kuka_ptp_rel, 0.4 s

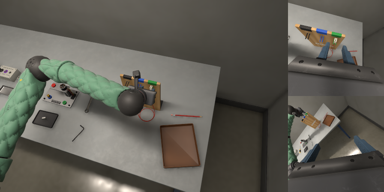R joints 84 43 -49 105 -72 75 16, 747 -86 437, 17 78 -60, 80 -46 -37, 110. L joints -21 99 35 108 -124 108 93, 630 758 317, 11 70 -71, 99 -15 0, 40. Torso joints 571. Camera 745 319 1038, -15 49 -86, 98 17 -7

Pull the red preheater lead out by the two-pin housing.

R: PTP_REL {A1 0.00, A2 -0.02, A3 0.00, A4 -0.06, A5 0.02, A6 0.02, A7 -0.04}
L: PTP_REL {A1 -0.06, A2 0.03, A3 -0.10, A4 -0.16, A5 0.05, A6 -0.06, A7 0.08}
